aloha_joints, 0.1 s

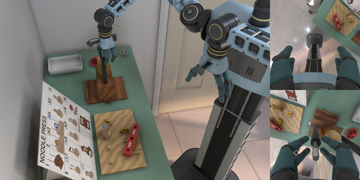R joints 46 117 -70 110 101 -64 99, 278 -556 275, 0 -1 -100, -27 -96 1, 31, tips 19 -23 131, 19 24 131, -19 21 131, -19 -21 131. L joints 123 18 -88 115 -57 87 7, 285 -13 472, 0 0 -100, 0 -100 0, 112, tips 19 66 131, 19 -66 131, -19 -66 131, -19 66 131. Torso joints 901. Base. Camera 906 263 1083, -50 -50 -71, -71 70 1
[2.143, 0.314, -1.543, 2.010, -0.990, 1.524, 0.119, 1.00, 0.019, 0.066, 0.131, 0.019, -0.066, 0.131, -0.019, -0.066, 0.131, -0.019, 0.066, 0.131, 0.802, 2.046, -1.229, 1.916, 1.765, -1.122, 1.728, 0.28, 0.019, -0.023, 0.131, 0.019, 0.024, 0.131, -0.019, 0.021, 0.131, -0.019, -0.021, 0.131, 0.901, 0.000, 0.000, 0.000]

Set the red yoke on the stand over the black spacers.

[2.143, 0.314, -1.543, 2.010, -0.990, 1.524, 0.119, 1.00, 0.019, 0.066, 0.131, 0.019, -0.066, 0.131, -0.019, -0.066, 0.131, -0.019, 0.066, 0.131, 0.803, 2.047, -1.226, 1.915, 1.767, -1.126, 1.726, 0.27, 0.019, -0.023, 0.131, 0.019, 0.023, 0.131, -0.019, 0.023, 0.131, -0.019, -0.023, 0.131, 0.901, 0.000, 0.000, 0.000]
